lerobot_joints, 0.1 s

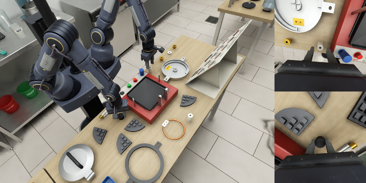R joints -40 56 -22 113 0 22 66, 379 -46 857, 0 0 -100, -64 -77 0, 34. L joints 19 19 -8 130 -37 27 12, 304 328 916, 0 0 -100, 9 -100 0, 42. Torso joints 580. Base. Camera 848 -300 1692, -47 41 -78, 76 64 -12
{"right_j1.pos": -40.0, "right_j2.pos": 55.9, "right_j3.pos": -21.8, "right_j4.pos": 113.5, "right_j5.pos": 0.0, "right_j6.pos": 21.8, "right_j7.pos": 66.1, "right_grip.pos": 31, "left_j1.pos": 18.7, "left_j2.pos": 19.0, "left_j3.pos": -7.6, "left_j4.pos": 130.4, "left_j5.pos": -36.7, "left_j6.pos": 26.6, "left_j7.pos": 11.7, "left_grip.pos": 39, "t1.pos": 579.9, "forward.pos": 0.0, "left.pos": 0.0, "turn_left.pos": 0.0}

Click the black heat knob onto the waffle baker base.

{"right_j1.pos": -43.1, "right_j2.pos": 52.1, "right_j3.pos": -22.8, "right_j4.pos": 114.5, "right_j5.pos": -0.1, "right_j6.pos": 25.1, "right_j7.pos": 67.1, "right_grip.pos": 22, "left_j1.pos": 18.7, "left_j2.pos": 18.9, "left_j3.pos": -7.6, "left_j4.pos": 130.4, "left_j5.pos": -36.7, "left_j6.pos": 26.5, "left_j7.pos": 11.7, "left_grip.pos": 39, "t1.pos": 580.0, "forward.pos": 0.0, "left.pos": 0.0, "turn_left.pos": 0.0}
